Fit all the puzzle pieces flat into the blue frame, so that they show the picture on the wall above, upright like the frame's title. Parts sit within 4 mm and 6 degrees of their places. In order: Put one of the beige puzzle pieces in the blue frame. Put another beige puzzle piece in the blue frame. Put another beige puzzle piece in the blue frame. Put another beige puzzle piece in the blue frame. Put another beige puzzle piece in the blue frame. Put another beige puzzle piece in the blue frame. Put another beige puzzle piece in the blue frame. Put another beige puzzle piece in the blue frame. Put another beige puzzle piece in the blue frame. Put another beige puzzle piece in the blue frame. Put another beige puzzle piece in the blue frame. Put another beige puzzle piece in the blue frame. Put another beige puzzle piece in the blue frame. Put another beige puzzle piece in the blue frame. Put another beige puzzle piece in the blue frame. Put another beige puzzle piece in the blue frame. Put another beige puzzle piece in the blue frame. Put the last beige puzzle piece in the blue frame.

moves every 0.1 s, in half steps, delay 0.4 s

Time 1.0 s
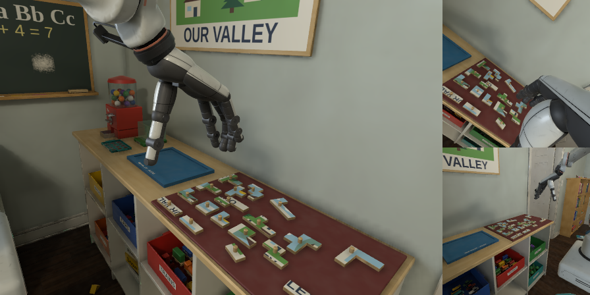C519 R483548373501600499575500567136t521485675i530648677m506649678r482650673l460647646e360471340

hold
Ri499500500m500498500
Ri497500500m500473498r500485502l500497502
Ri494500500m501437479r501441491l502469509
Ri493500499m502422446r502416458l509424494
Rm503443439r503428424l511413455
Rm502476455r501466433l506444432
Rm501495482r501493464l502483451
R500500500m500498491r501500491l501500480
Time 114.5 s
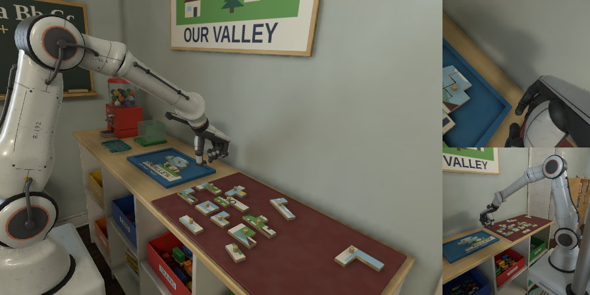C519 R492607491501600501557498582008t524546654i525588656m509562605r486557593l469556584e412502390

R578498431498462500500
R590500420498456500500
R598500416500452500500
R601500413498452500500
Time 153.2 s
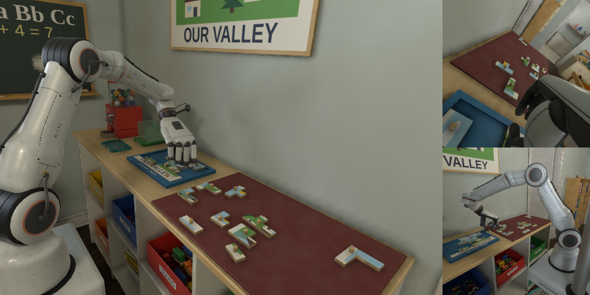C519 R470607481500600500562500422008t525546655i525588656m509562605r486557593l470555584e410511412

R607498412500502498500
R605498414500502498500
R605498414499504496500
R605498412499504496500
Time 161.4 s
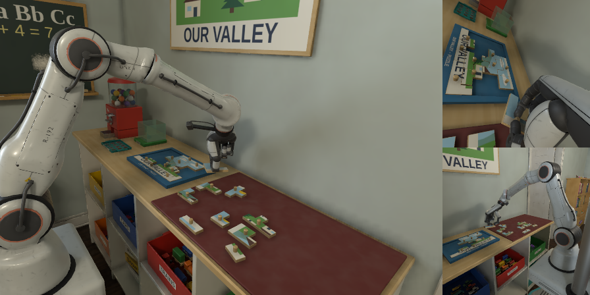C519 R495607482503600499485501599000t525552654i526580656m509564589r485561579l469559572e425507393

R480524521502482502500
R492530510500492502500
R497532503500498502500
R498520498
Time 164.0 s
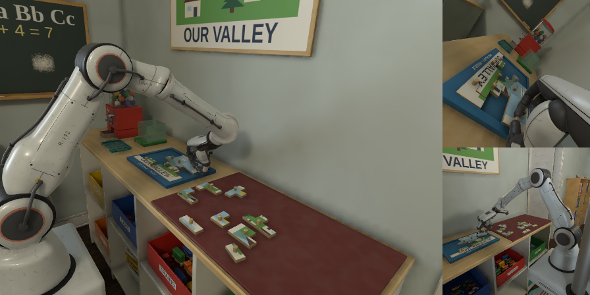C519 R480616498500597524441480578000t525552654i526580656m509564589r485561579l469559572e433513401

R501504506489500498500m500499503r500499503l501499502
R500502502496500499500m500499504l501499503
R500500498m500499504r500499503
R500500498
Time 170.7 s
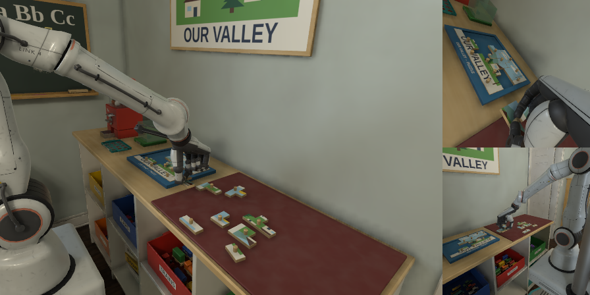C519 R471607459501600499532501595000t524549654i526579656m509563594r486559585l469558577e392498368

R445498611m500501497r500501497l500501497
R447498611t501505498i501495497m500501496r500501497
R446498613r500501497l500501498
R444500613506498501500m500500498r500502498
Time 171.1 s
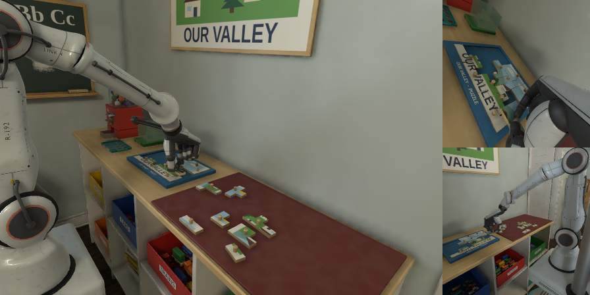C519 R460607484501600499531501595000t524550654i526578656m509563594r486559584l469558576e399499376

R447500609t500506498i501494497
R454500597i501494498l501500499
R461502581
R473512553
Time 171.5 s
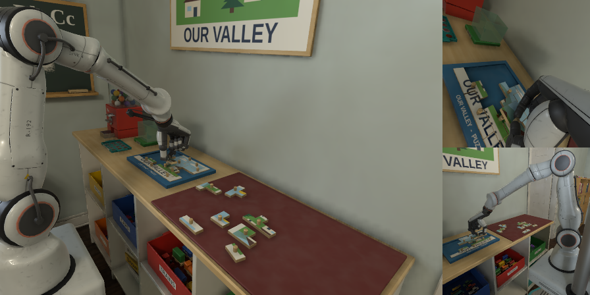C519 R449607505501600499531501595000t525550654i526578656m509564590r486560581l469559573e402500386

R483520535
R493526514
R498528502t501505499r499500499
R500520498i501494497
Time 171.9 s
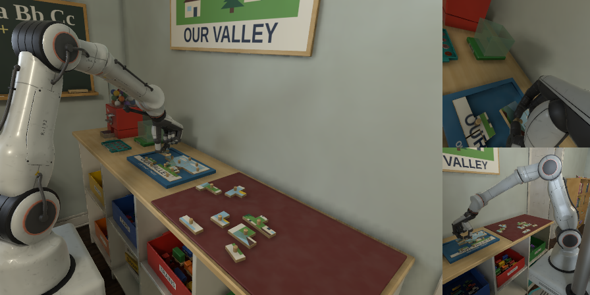C519 R440608525500600500530500595000t524550654i526578657m509564589r486561580l469559572e404504400

Rt501503499i501496498
Rt501502499i501497498m500500501r500499501l501500501
Rm500499503r500499503l501499503
Rm500499504
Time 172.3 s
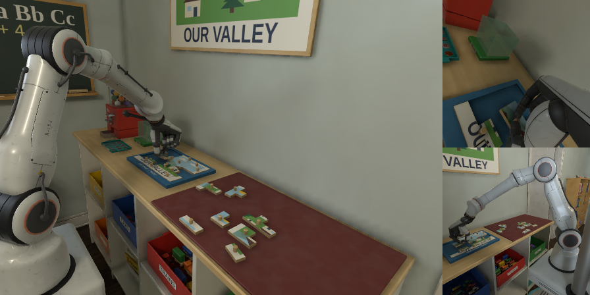C519 R438614529500600501530499595000t524550654i526578657m509564589r486561580l469559572e405506405

Rr500499503l501499503
R501496496
hold
hold
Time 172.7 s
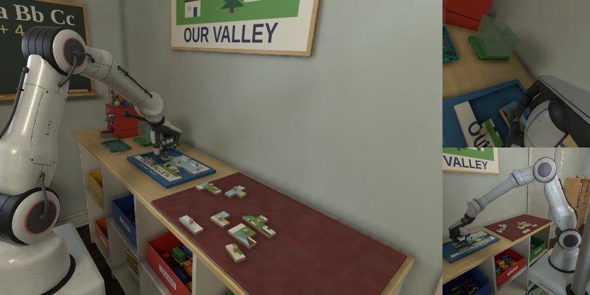C519 R438614529500600501530498595000t524550655i527578657m509563592r485560582l469558574e405506406

Rm500500502
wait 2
R501500496502502498500
R501502496503502497500
R499506496503502497500
R499510496
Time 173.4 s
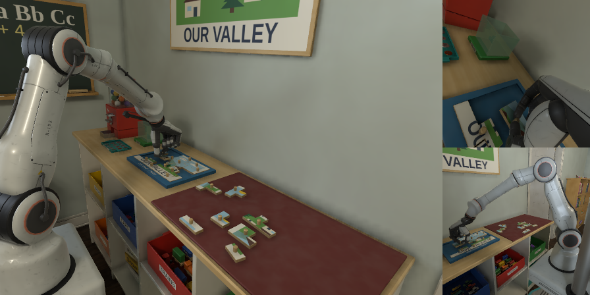C519 R439614529500600501530498595000t524550655i527578657m509563595r486560584l469558576e405506405

R502512498
R505510497
R507504496
R507500496
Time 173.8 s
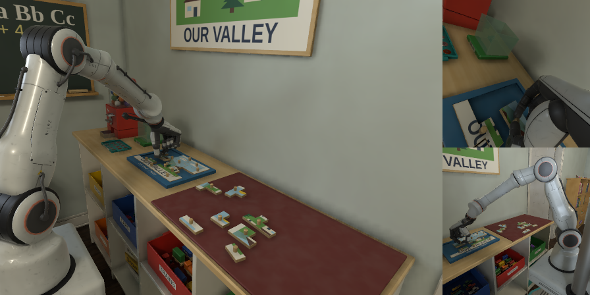C519 R439615529502600503532497595000t524550655i527578657m509563595r486560584l469558576e405506405

hold
R502500498
hold
hold
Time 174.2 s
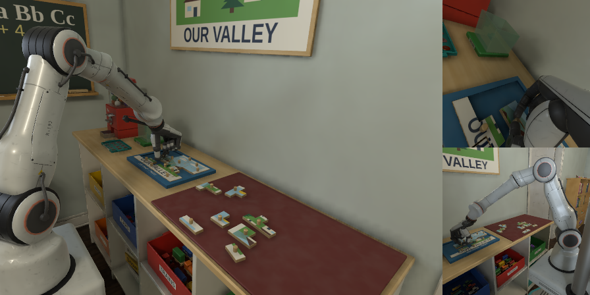C519 R440618528502600503532496595000t524550655i527578657m509563595r486560584l469558576e405507406

hold
Rt500501499i500499499
R500496498t500499500i500499500
Ri500501500
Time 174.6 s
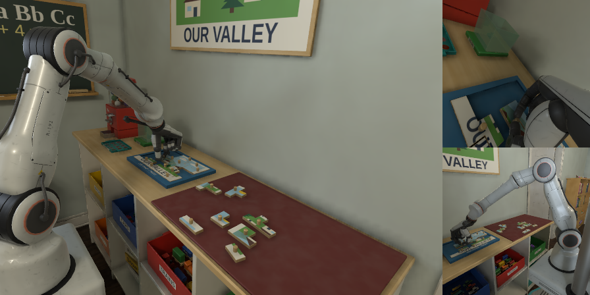C519 R440618528502600503532496595000t524550654i527578657m509563595r486560584l469558576e406507406

R502494498t500498500i500502500
R501494496t500498500i500503500
R500492498t500501500i500499500
R500484498t500496500i499507500m500500502r500499502l500499502
R500472498t500497500m500499506r500498504l501498504
R503462493t500498500m500500503r500498507l501498504
R506458488500504500500i499502500m500500507r500499507l501498504
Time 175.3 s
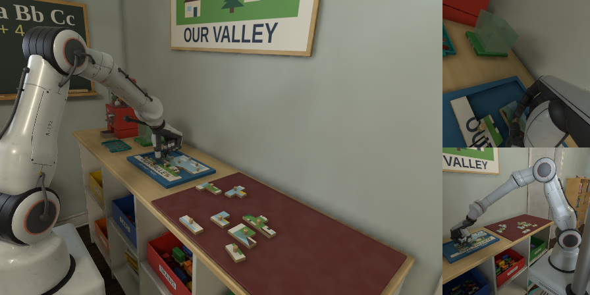C519 R440617528502600503532496595003t524547654i526581657m509563595r486560584l469558576e405506406

R516464472500512500500m500500503r500499504l500500502
R528476453500520502500m500499505r500500503l501500503
R545490428500530502500m500500503
R557496407498540500500l501500503
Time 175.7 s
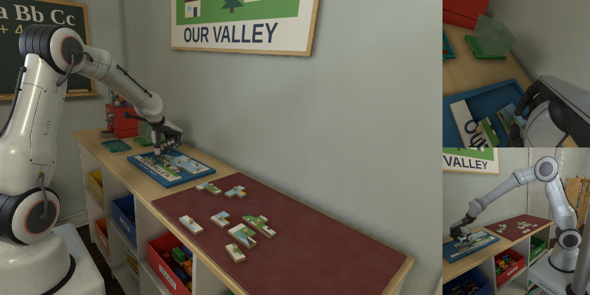C519 R440612528502600503532496595009t524545654i526587657m509562600r486558588l469556579e405506403

R564498393498546498500r500500501
R570498385498550498500
R570500385496552499500
R572500385496552499500
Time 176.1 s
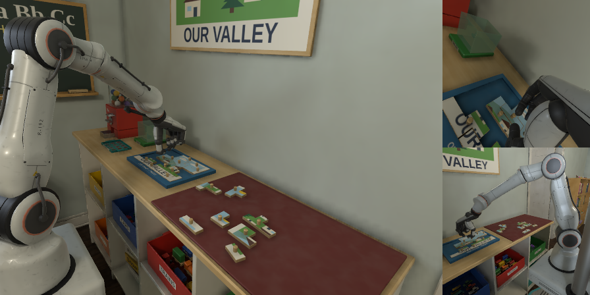C519 R447607518502600504546496589008t524545655i525587657m509561604r486557593l470555583e403502395

R574500384496552499500
R572500385496550499500
R572500383496552499500
R572498383496552499500
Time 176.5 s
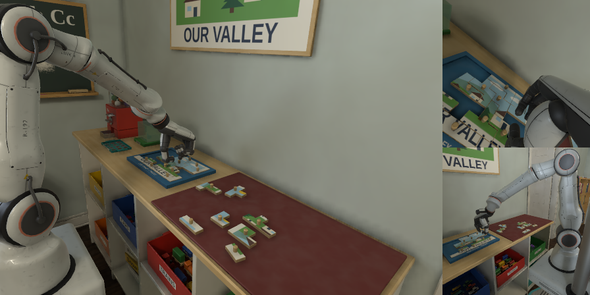C519 R463607491502600503578497562008t524545655i525587657m509562605r486557594l470555585e399499379

R572500383496552499500
R572500385496552499500
R570500385496552501500
R572500383496552501500
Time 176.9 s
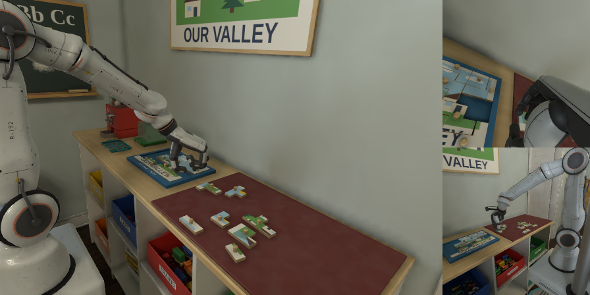C519 R477607469502600502594498533008t524545655i525587657m509562605r486557594l470555585e397498374

R574500383496552499500
R574500383496552499500
R572500385496552499500
R572500385496552499500
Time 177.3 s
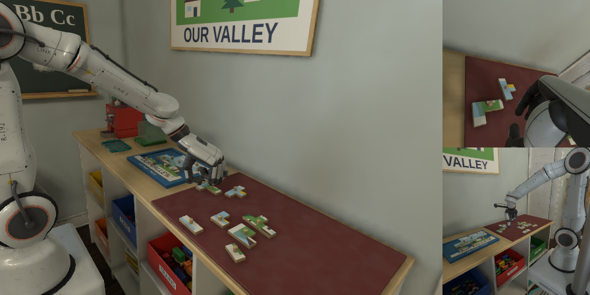C519 R494607441501600502600500490008t524545655i525587657m509562605r486557594l470555585e396498371

R563506399498546498500
R553510416498538498500
R537520438496528499500
R522524462496516499500
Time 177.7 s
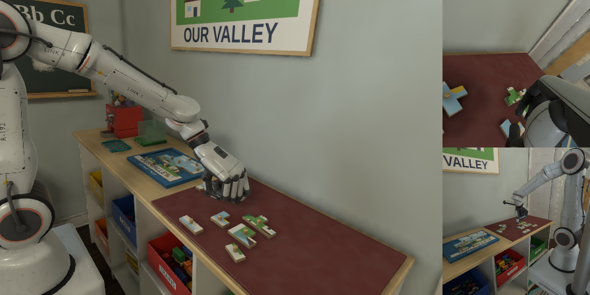C519 R508607419500600501590500457008t524545655i525587657m509562605r486557594l470555585e400498374

R511518483498508498500
R503506495
hold
hold
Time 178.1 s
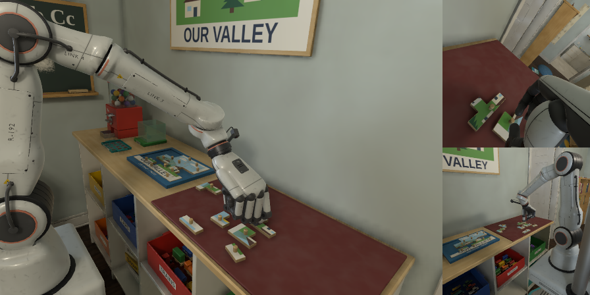C519 R519609400500600501575501434008t524545655i525587657m509562605r486557594l470555585e408500377

hold
hold
R498500500
hold
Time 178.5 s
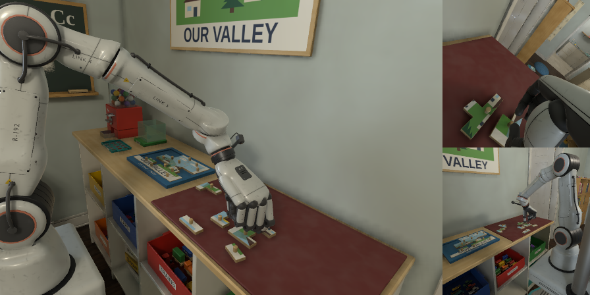C519 R521612398501600500572500431008t524545655i525587657m509562605r486557594l470555585e410500378

hold
hold
R498512500
R498526500
R498528498
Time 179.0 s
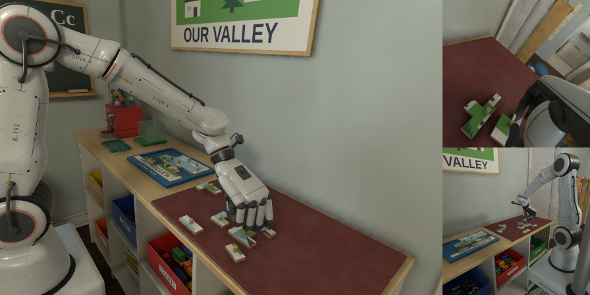C519 R521612398501600500572500431008t524545655i525587657m509562605r486557594l470555585e410500378

R498520498t500503500i500497500
R498512498t500505500i501495500
R500504500i501495500
R500500500t500504500i500499500
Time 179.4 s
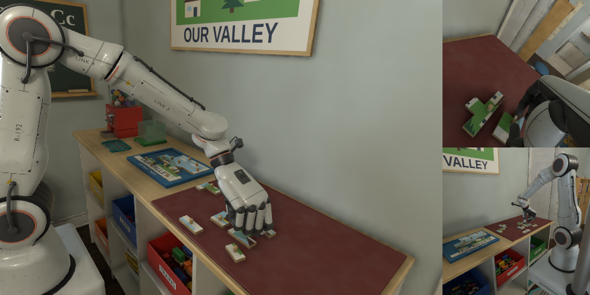C519 R521615399501600500572500431008t524545655i525587657m509562605r486557594l470555585e411500378

Rt500500499i500498499
Rt501502498i501496498m500500497r500500497l500501498
Rt501502498m500499495r500500496l501500496
Rt501504498i501495498r500500496l501501496
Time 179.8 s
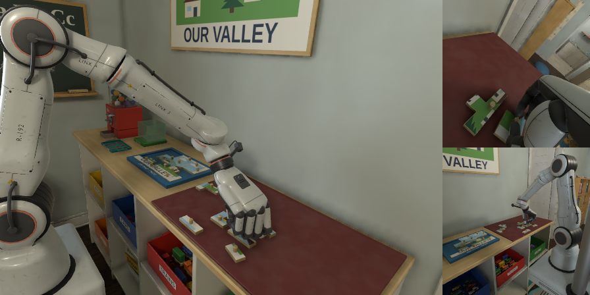C519 R521618399501600500572500431003t524549655i526584657m509562605r486557594l470555585e413501379

Rt500504499i500496499m500500495r500500496l501501496
Rm500500495r500500496l501501496
Rt500502500i500499500r500500496
Ri500498500m500500496r500501496l500501497
R500492498m500501496r500501497l500501497
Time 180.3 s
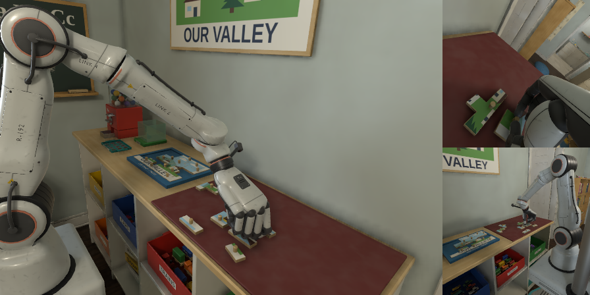C519 R521618399501600500572500431000t525550653i526581656m509561601r486557590l470556581e413501379

R500486498t500503499r500501497
R498476500i501497498m500501498r499502498
R498468500
R497466503498496500500
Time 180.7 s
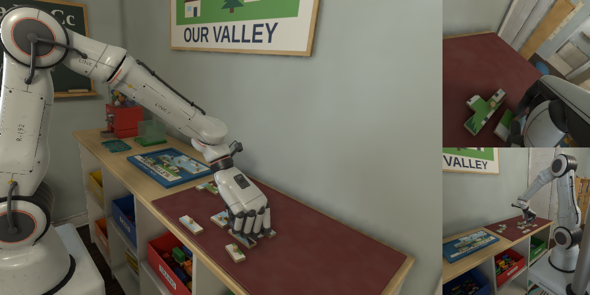C519 R521618399501600500572500431000t525551654i526581656m509561596r486557586l470557577e413501379

R495466507500492500500
R488472519500482500500
R482482529500472500500
R474490541500460500500
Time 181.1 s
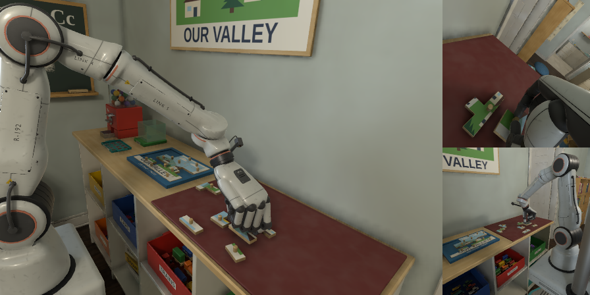C519 R520612399501600500573499431000t525551654i526580656m509563593r486559583l470558575e410500378

R470496548502452502500t500504499i500496499r500501499l500501499
R465500555502446502500m500501498r500501498
R466500559502444500500t501505498i501495498r500501497l500501498
R464498559502442500500t501505498i501494497m500501497r500501498
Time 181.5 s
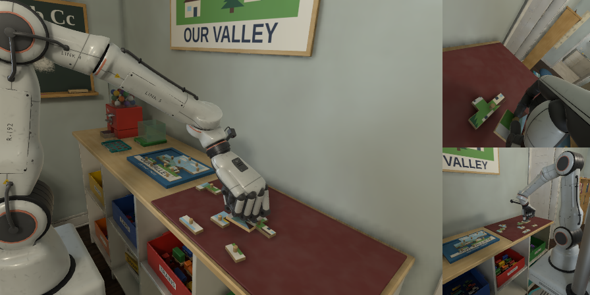C519 R518607404501600500583499444000t525551654i526580656m509563592r486559583l470558575e403499375

R464498559502444502500r500501498
R464498559504444501500t500506498
R466498559504444501500l500500499
R469498554504446501500
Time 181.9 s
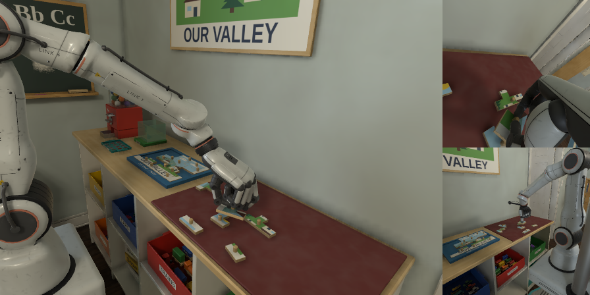C519 R511607415500600499597499477000t524551654i526580657m509563591r486560581l469559574e397498372

R472498549504450501500
R472500547504454501500
R472500547502454502500
R474500547502456502500
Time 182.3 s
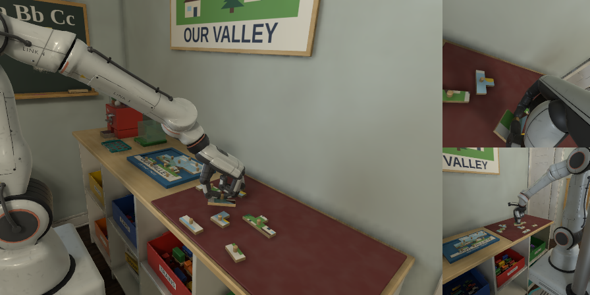C519 R504607428500600499598500519000t524552654i526580656m510564589r486561580l469559573e392498369

R472498549504454501500
R471498552505452503500
R469498554503450503500
R466498557502446502500
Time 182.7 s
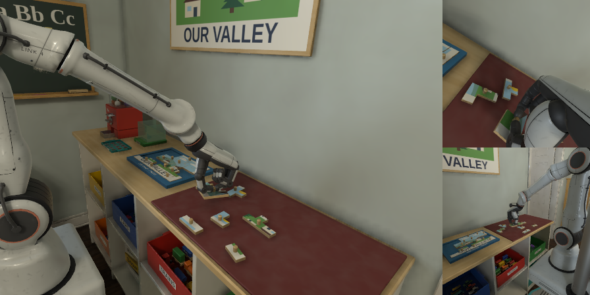C519 R498607438501600499585500553000t524552654i526580656m510564589r486561579l468559572e392498369

R464498559504444501500
R465498561505442503500
R465500561503442503500
R465500561503442503500
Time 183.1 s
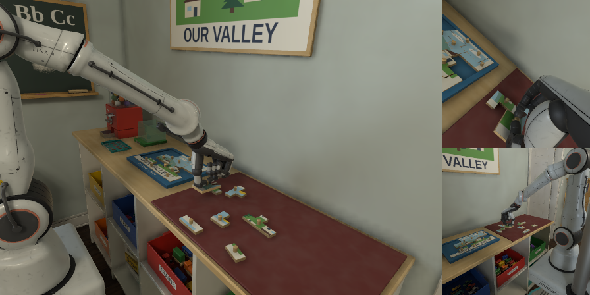C519 R491607451501600498557501582000t524552654i526580656m510564589r486561579l468559572e398498372

R464498559503444503500
R465498561503442503500
R464500559503442503500
R464500559503442503500
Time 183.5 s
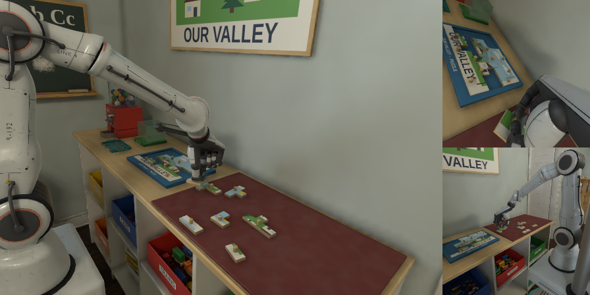C519 R484607462501600498522501598000t524552654i526580656m510564589r486561579l468559572e404499377

R464500559501444504500
R464500559500444502500
R465500555500446502500
R470502548500454502500
